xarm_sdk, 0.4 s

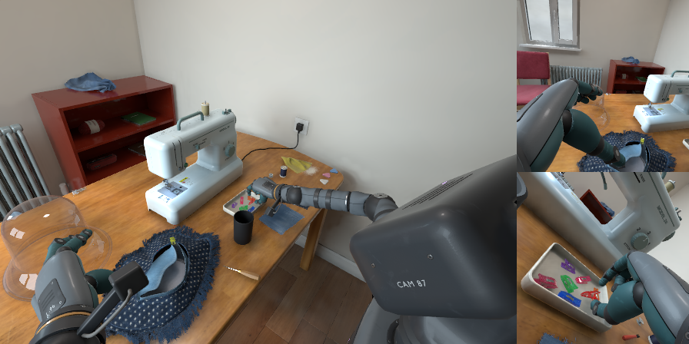R 591 -447 41, 47 -20 -86, 88 0 48, 14, tips 15 26 124, 15 67 125, 6 43 72, -10 41 64, -22 39 59. L 471 126 331, 39 -69 -61, -91 -19 -36, 96, tips 15 12 123, 21 -106 124, 4 -106 125, -13 -107 122, -28 -104 102. Camera 147 227 686, 45 -71 -54, -81 -58 7
right.set_servo_cartesian([591.5, -446.7, 41.4, 150.9, 9.9, 84.2])
right.set_gripper_position(124)
right.move_thumb(14.7, 26.2, 123.9)
right.move_index(15.3, 67.2, 125.3)
right.move_middle(6.5, 43.2, 72.5)
right.move_ring(-9.9, 41.4, 64.4)
right.move_little(-21.6, 39.3, 58.8)
left.set_servo_cartesian([470.8, 125.7, 331.0, -149.3, -44.7, -100.9])
left.set_gripper_position(850)
left.move_thumb(15.0, 12.0, 123.1)
left.move_index(21.1, -105.6, 124.2)
left.move_middle(4.0, -106.2, 125.3)
left.move_ring(-12.6, -106.9, 121.5)
left.move_little(-28.1, -104.4, 102.2)

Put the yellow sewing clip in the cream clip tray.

right.set_servo_cartesian([591.4, -446.7, 52.2, 150.9, 9.9, 84.2])
right.set_gripper_position(148)
right.move_thumb(14.7, 24.2, 123.9)
right.move_index(15.3, 69.1, 125.3)
right.move_middle(6.5, 43.6, 73.3)
right.move_ring(-9.9, 40.9, 64.9)
right.move_little(-21.4, 39.4, 59.3)
left.set_servo_cartesian([470.7, 125.7, 331.1, -149.2, -44.7, -101.0])
